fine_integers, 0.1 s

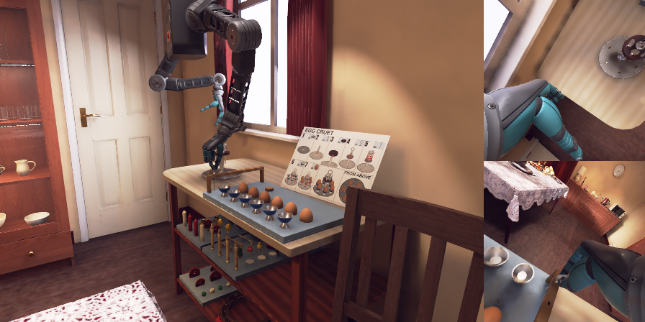R 35 -386 129, -1 0 -100, -96 -28 1, 0, tips 15 40 124, 17 54 126, 7 43 71, -10 40 63. L 143 241 284, -70 11 -71, -71 5 70, 96, tips 15 12 123, 21 -106 124, 4 -106 125, -13 -107 122. Base. Camera -224 -1690 436, 27 94 -21, 96 -28 -1
3472,-38646,12931,25076,-18907,-128,0,1486,3956,12402,1744,5378,12562,664,4346,7118,-991,4050,6335,14288,24140,28414,17029,-18737,-8081,9600,1509,1201,12308,2109,-10569,12423,400,-10622,12529,-1252,-10686,12156,0,0,0

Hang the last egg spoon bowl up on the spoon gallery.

3474,-38644,13281,25081,-18908,-126,0,1672,5251,11953,1869,4221,12111,664,4348,6814,-992,4051,6126,14293,24139,28441,17026,-18738,-8073,9600,1501,1195,12310,2112,-10563,12425,399,-10616,12531,-1257,-10692,12153,4,2,2
